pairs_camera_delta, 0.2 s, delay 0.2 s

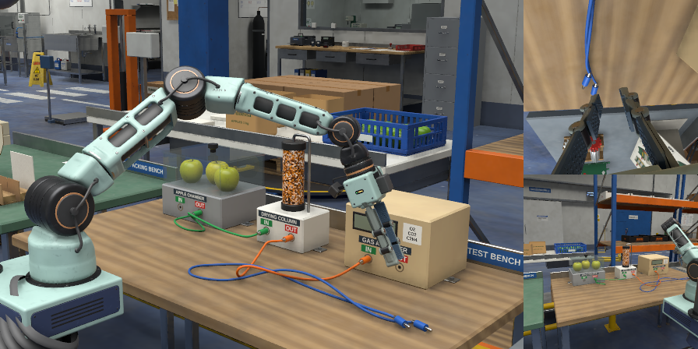R 279 167 1559, 37 93 3, 43 -20 88, 32. Base. Camera 651, 0 -97 -22

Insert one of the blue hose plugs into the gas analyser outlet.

position x=+11 y=+38 z=-31 rotation rx=+1.0 ry=+24.5 rz=+7.3 | base forward=+0 left=+0 turn_left=+0.0
